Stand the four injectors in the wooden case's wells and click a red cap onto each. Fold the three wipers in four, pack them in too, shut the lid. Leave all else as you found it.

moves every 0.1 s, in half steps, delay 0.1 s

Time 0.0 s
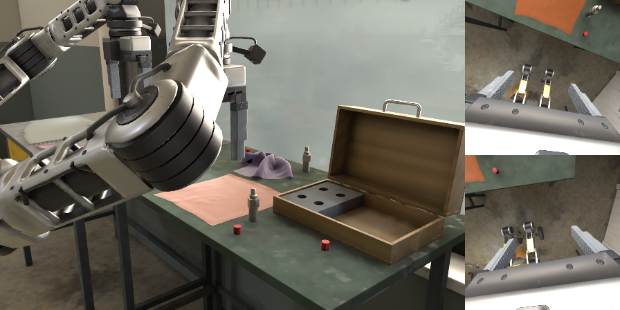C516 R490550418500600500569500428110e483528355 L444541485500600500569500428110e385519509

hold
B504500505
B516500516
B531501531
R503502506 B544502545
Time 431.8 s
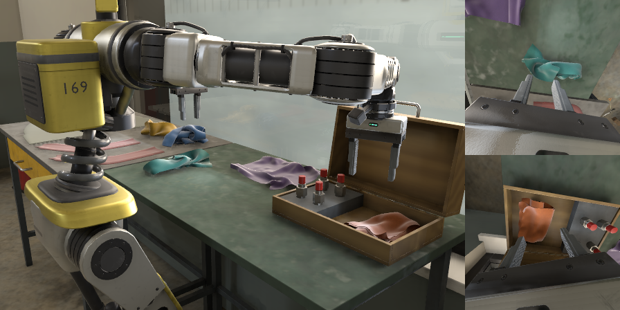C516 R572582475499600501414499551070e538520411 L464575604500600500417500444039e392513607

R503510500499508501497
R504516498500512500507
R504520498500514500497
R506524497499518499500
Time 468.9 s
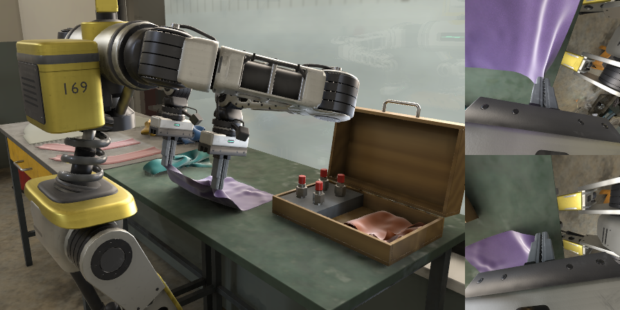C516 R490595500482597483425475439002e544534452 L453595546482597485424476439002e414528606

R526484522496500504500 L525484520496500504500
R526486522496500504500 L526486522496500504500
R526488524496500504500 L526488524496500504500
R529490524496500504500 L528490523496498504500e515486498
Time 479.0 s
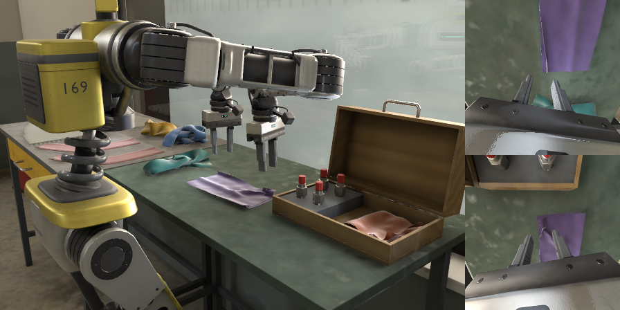C516 R520595534507600496440501420039e541527470 L490596580500600500406500467037e424523604

R470482500496482496500 L492484500500526500500
R472482498496482496500 L493484502500524500500
R474484498496484496500 L494486500500522500500
R479486499497488497500 L494490500500518500500
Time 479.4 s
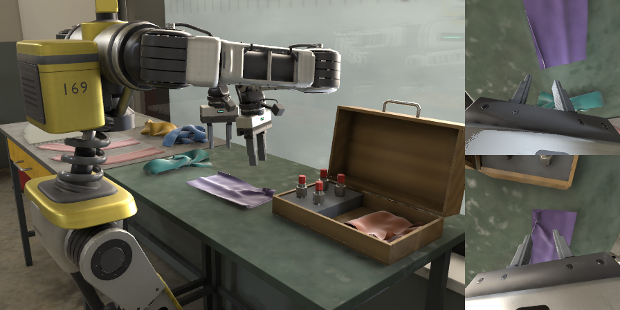C516 R514591534511599494451500413042e540525474 L488593580500600500401500485042e422521605

R484490499497490497500 L496494499500514500500
R490494499499492499505 L497494500500510500505
R494498500
R497498500500500500497 L500500500500502500497
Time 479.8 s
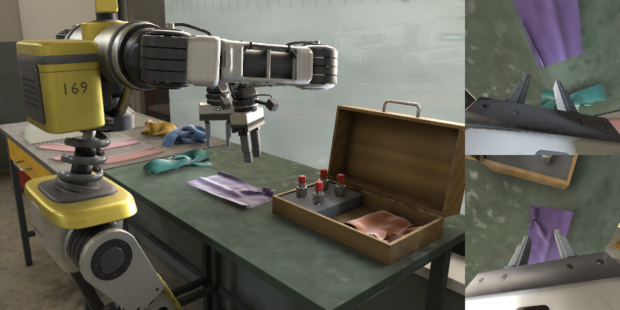C516 R511589534512599494457500410047e539524475 L487592580500600500400500493047e421520605

L500500500500500500500
R500500500
L500500500
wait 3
R494502503500494497500 L499502499499504501500
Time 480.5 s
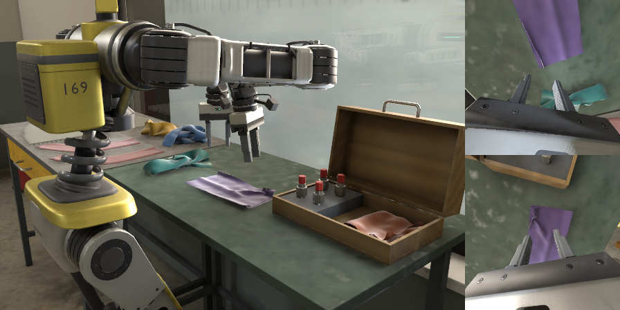C516 R511589534512599494456500410044e539524475 L487592580500600500400500493044e421521605

R488504508500488497500 L500504497497510500500
R481504512500482494500 L500504497494516500500
R475504515500478492500 L500506497493520502500
R469506515500472492500 L500508497493524502500
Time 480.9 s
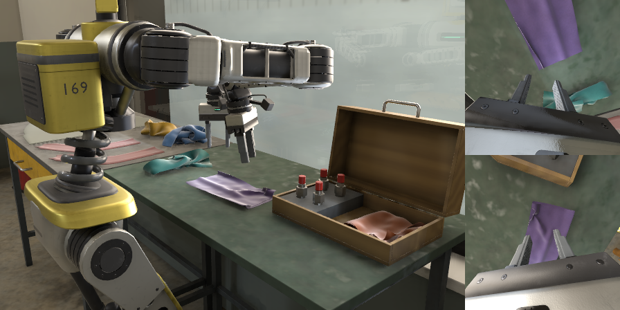C516 R507590536517598495468501405044e537524480 L487593579499600497400499504044e421521605

R467508518500470492500 L498508496490528502503
R465508520500470492500 L498506496490528502500
R467506521500470492503 L500508497492528503496
R467506518498468490500 L501508496493528502500
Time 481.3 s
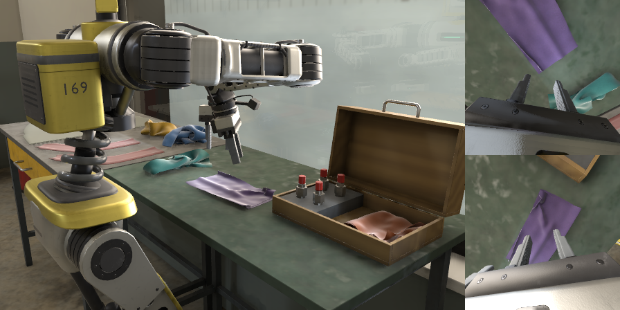C516 R500592541524597499491502400047e533524487 L487594579496599490403498525047e422523604

R465506520498468490495 L500508494492526500500
R465508520500470492500 L498508496490526502506
R465508520501470490500 L498508496490528502500
R463508523500470492500 L498508496492528503500e511500497
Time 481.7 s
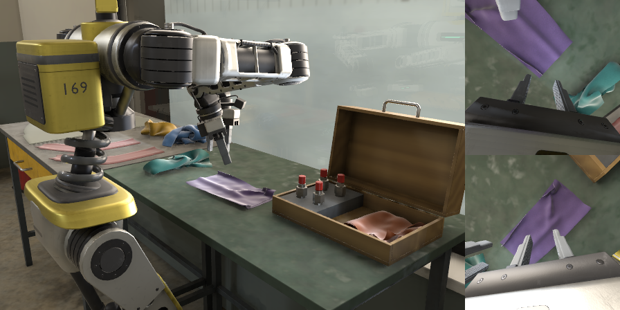C516 R491593545532595506518501402042e527523495 L487596577491598484412500547043e423525604

R460510526500468492500 L497508497493528502500
R456514527500468492500 L500506497492528500500
R453516530500470492500 L498508496490528502500
R452516532500470492500 L498508496490526502500
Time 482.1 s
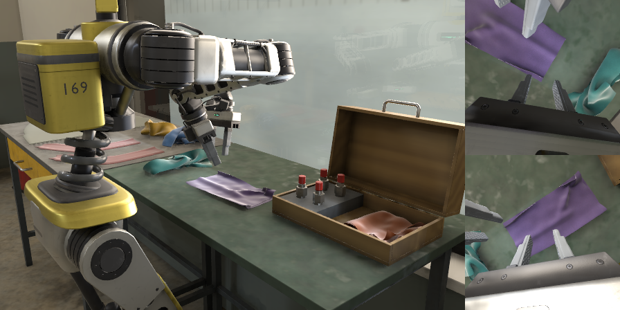C516 R483596551535593513537498407042e519524503 L486598577487597480422502563043e426526603

R450516530500468492500 L500508497492526503503
R450518530500468492500 L498510496492528503500
R453520530500470492500 L497516494492526500496
R464528527500480494500e461524518 L493528493494516500500
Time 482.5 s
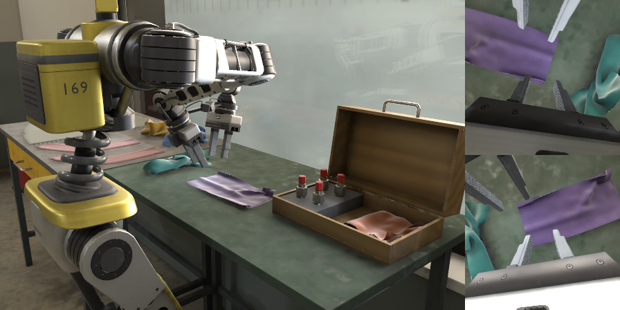C516 R471601559538590521559494420042e508525510 L486601576481595477438506578042e428528602

R478536521501488496500e476544505 L493538490
R489536515e487550496 L494538492
R495530509e493542493 L495528493
R499516504e497526494 L498514496
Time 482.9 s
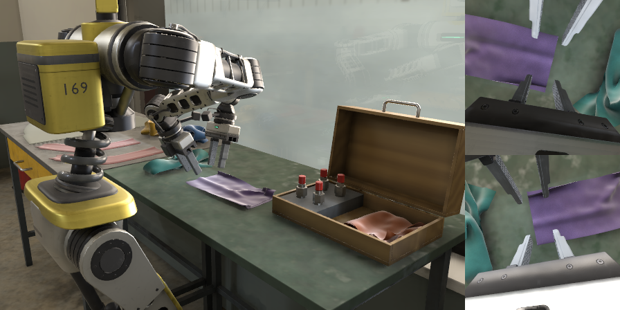C516 R469607561538590523562493422042e504535510 L485608574480595477438506579042e429532601

R501506501
L500500500
R500500500
hold
hold
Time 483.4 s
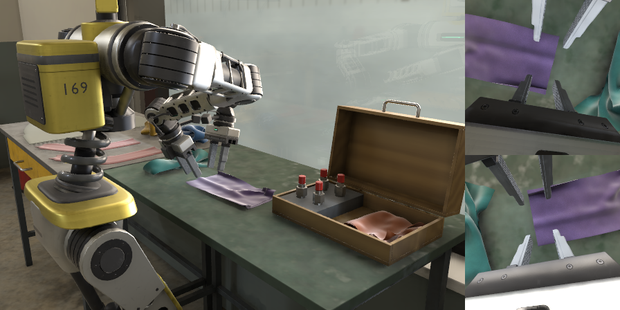C516 R469608562538589523562494422042e504536510 L484608574480595477438506578042e429532601

R500508500 L501510499
R500518500 L500520497
R500524500 L498524496
R499522501e497526492 L498522496
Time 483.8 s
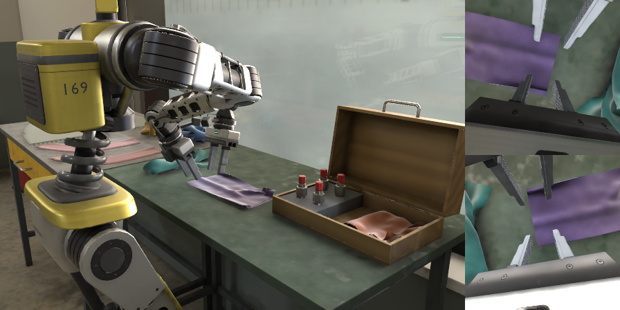C516 R469611562538589523562494422042e503538510 L484612573480595477438506578042e429534600

R500514500e498520493 L498514496
hold
hold
hold
hold
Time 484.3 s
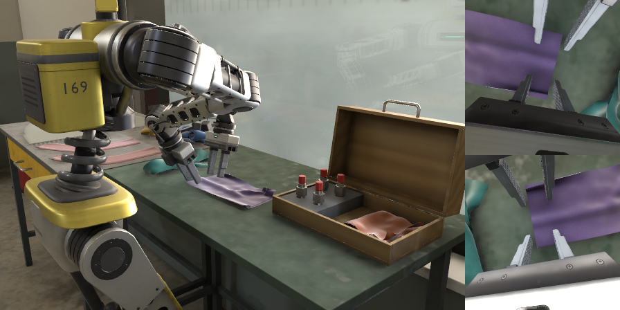C516 R469613562538589523562494422042e503540509 L484614573480595477438506578042e429535600

R500502500 L500502500
R501504501 L500504500
L499506499
R501502499500500500494 L500504497500500500493
R501500496 L503502494
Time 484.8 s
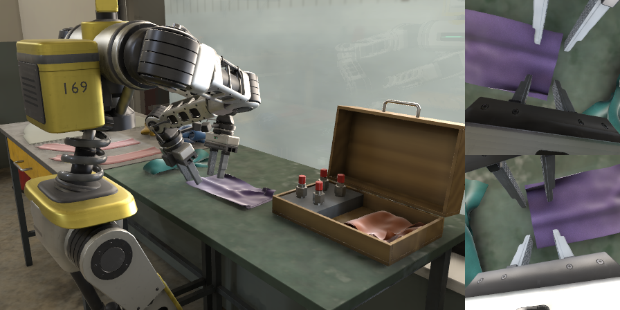C516 R469614562538589523562494422036e503541509 L484614573480595477438506578035e429535600

R504500496500500500494 L505502494500500500493
R505500494 L505502491
R505502494500500500492 L504504493500500500494
R507502495 L504504493
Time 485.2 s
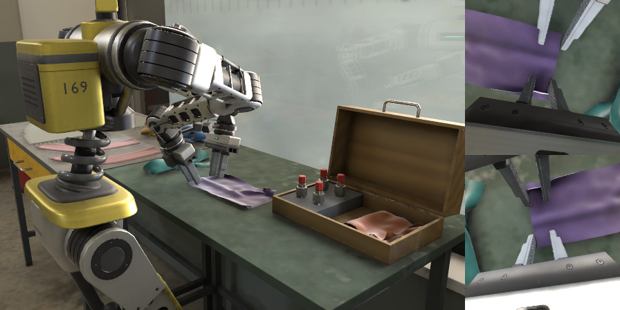C516 R470614560538589523562494422022e504540508 L485614571480595477438506579022e431536599

R507502495500500500494 L504504496500500500493
R507502495 L503504494
R505504494499500501494 L503506494500500500495
R505504494 L504506493
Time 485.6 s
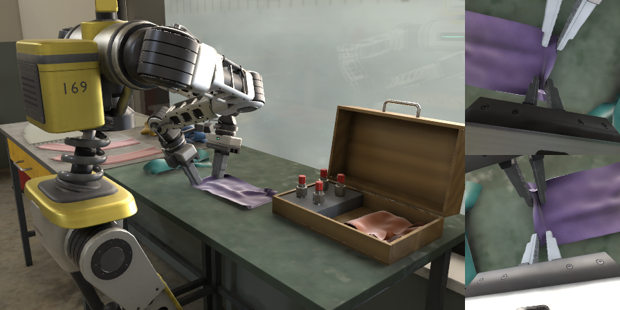C516 R472614559538590523562494422011e506540507 L486614570481595477438506579011e432536599

R504506496
L501506499
R503506497500500500495 L501504499500500500494
R504506496500500500495 L503504494500500500494
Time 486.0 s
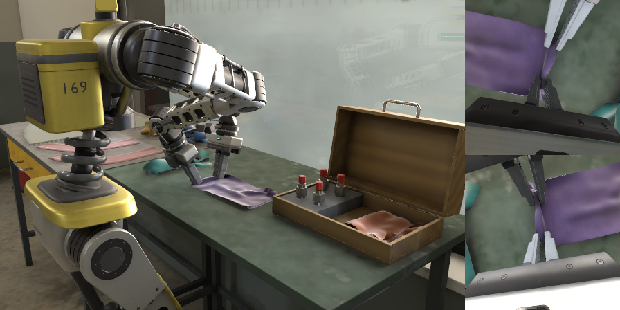C516 R472614559538589523562494422003e507540507 L487614569481595477438506578006e432536598

R504506496
R504506496
hold
L500504500500500500490
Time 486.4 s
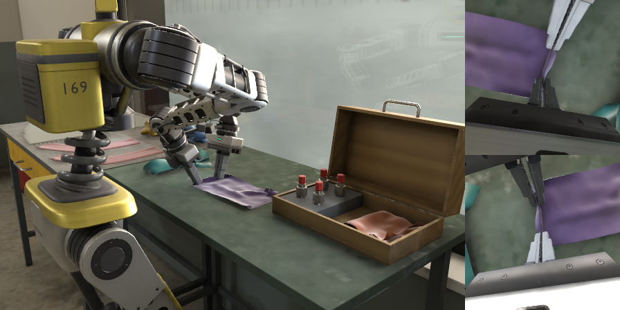C516 R473614558538589524562494422003e507540507 L487614569481595477438506579006e432536598

hold
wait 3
R500500500500500500500
hold
hold
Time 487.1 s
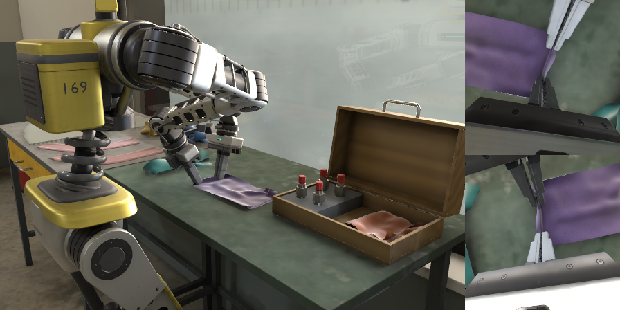C516 R473614558538589524562494422003e507540507 L487614569481595477438507579005e432536598

hold
R500502500500500500504
hold
R500502500499500501495
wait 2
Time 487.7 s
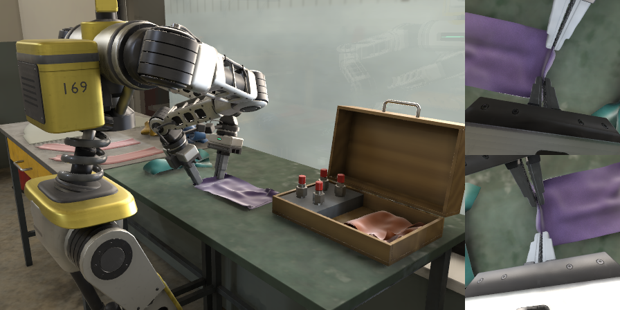C516 R473614558538589524562494422002e507540507 L487614569481595477438507579005e432536598

R500502500500500500500
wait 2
R503498497 L501500499
R505494494497500500500 L504494496
R508486491496500499500 L507484493499500499500
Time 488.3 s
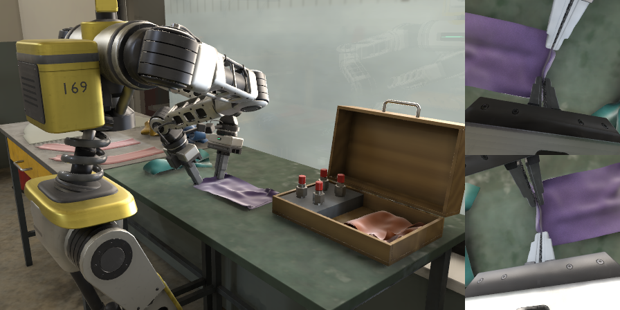C516 R474613557538590523562493422002e508539506 L488613568481595477439507579005e433536598

R508476488 L510476490497498497500
R512472484497500497500 L511474488
R516472482 L514472485497500500500
R516472482497500497500 L516472482496500499500
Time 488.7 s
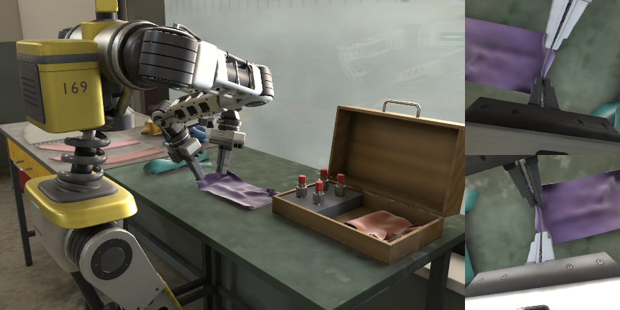C516 R476607554539589521562491422002e512536505 L490607565482595475438509578005e434534598

R518472481 L518474481
R518472481497498500500 L518474481499498499500
R519472479497498500500 L518474481
R519474479497500497500 L518474481499498499500
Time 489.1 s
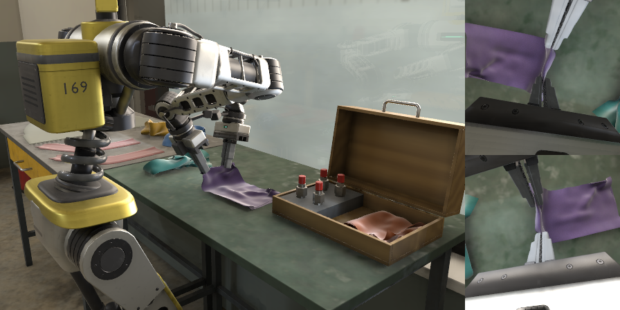C516 R480601550540590520563490423002e517531503 L494602561483595473437511577005e436532597

R518476478 L518476481
R518476478499498499500 L516478480499500499500
R520476478 L519478479
R520476478 L519478479499498499500
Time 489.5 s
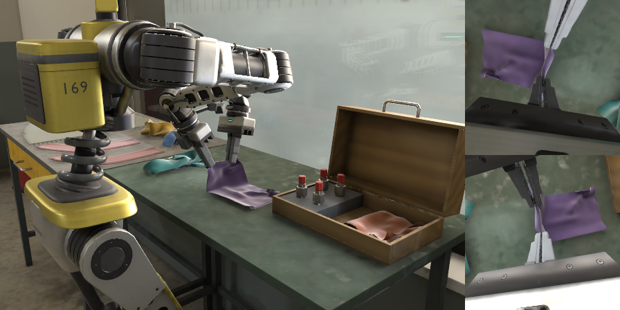C516 R484596545540589520564488424002e522527500 L497597557484595472437512577005e439531596

R520478478499500499500 L519478479e518486492
R520484478 L518482478
R519490477 L518490478
R519500477499498499500 L519500479500498500500
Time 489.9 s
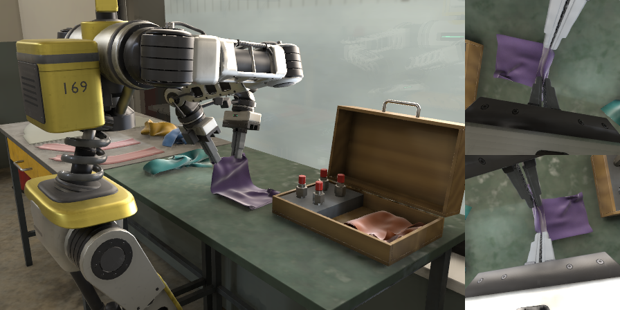C516 R489592540541589520564487424002e526524495 L502593551485595472436513576005e444529594

R520510478e516508480 L519508479499498499500
R520518478 L518516481
R518524478 L518522481
R518524478500498500500 L519524479500498500500
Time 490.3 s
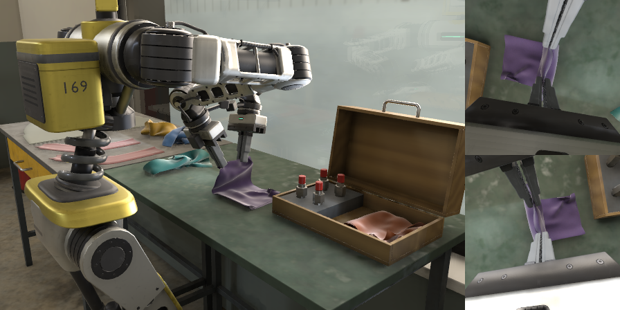C516 R492595536541589520564487425002e530526491 L505596547485595471436513576005e448531590

R518524478 L518524478
R519524477 L518522478
R519526477497500500500 L518522481500498497500
R519524477497498500500 L519522479
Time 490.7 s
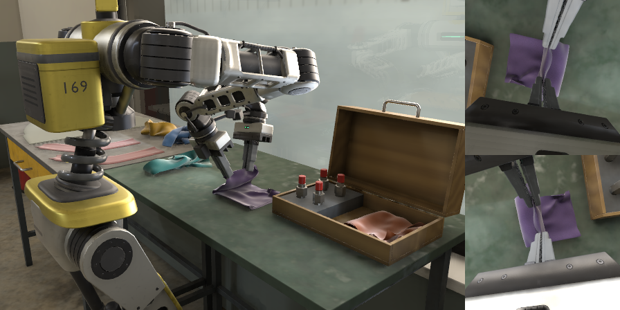C516 R497601530541589519565486426002e533528486 L510602542487595470435514575005e452534586

R520522478 L518522478499498499500
R519522477 L519522477
R520522475499498499500 L520520478
R520524475 L519520479500498500500
